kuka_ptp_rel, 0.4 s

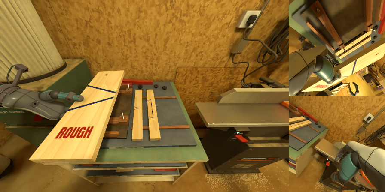R joints 135 124 -69 141 97 -77 19, 367 -502 1035, 0 -1 -100, 100 0 0, 50, tips 21 23 154, 30 93 155, 6 94 154. L joints 110 94 -73 132 146 -57 112, 489 212 1035, 0 -99 13, 0 13 99, 13, tips 22 -41 153, 31 -74 154, 6 -74 153. Torso joints 301. Base. Head 0 40. Camera 257 0 1260, 77 0 -64, 0 -100 0

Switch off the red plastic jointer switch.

R: PTP_REL {A1 0.00, A2 0.02, A3 -0.08, A4 -0.06, A5 -0.01, A6 0.05, A7 -0.08}
L: PTP_REL {A1 0.01, A2 -0.06, A3 0.03, A4 0.03, A5 -0.07, A6 0.03, A7 0.12}
L: GRIP(0.6)
SET_base({forward -6.9, left 27.7, turn_left 1.22})
